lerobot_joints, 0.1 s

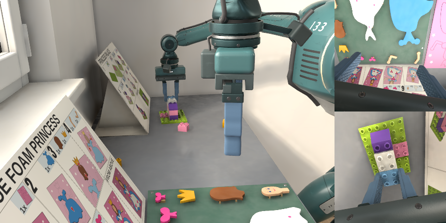R joints 98 53 -114 70 101 -76 87, 537 -415 71, 0 0 -100, 96 29 0, 31. L joints 24 115 -6 125 120 -93 29, 287 384 269, 0 0 -100, 0 100 0, 110. Torso joints 264. Base. Camera 281 865 461, 20 -93 -32, -98 -19 -4
{"right_j1.pos": 98.1, "right_j2.pos": 53.4, "right_j3.pos": -113.6, "right_j4.pos": 69.8, "right_j5.pos": 100.6, "right_j6.pos": -75.7, "right_j7.pos": 87.3, "right_grip.pos": 28, "left_j1.pos": 24.1, "left_j2.pos": 114.7, "left_j3.pos": -6.2, "left_j4.pos": 124.5, "left_j5.pos": 119.7, "left_j6.pos": -92.6, "left_j7.pos": 28.6, "left_grip.pos": 100, "t1.pos": 264.0, "forward.pos": 0.0, "left.pos": 0.0, "turn_left.pos": 0.0}

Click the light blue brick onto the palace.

{"right_j1.pos": 98.1, "right_j2.pos": 53.4, "right_j3.pos": -113.6, "right_j4.pos": 69.8, "right_j5.pos": 100.6, "right_j6.pos": -75.7, "right_j7.pos": 87.3, "right_grip.pos": 45, "left_j1.pos": 24.1, "left_j2.pos": 114.7, "left_j3.pos": -6.2, "left_j4.pos": 124.6, "left_j5.pos": 119.6, "left_j6.pos": -92.5, "left_j7.pos": 28.6, "left_grip.pos": 100, "t1.pos": 264.1, "forward.pos": -0.1, "left.pos": -0.2, "turn_left.pos": 0.0}
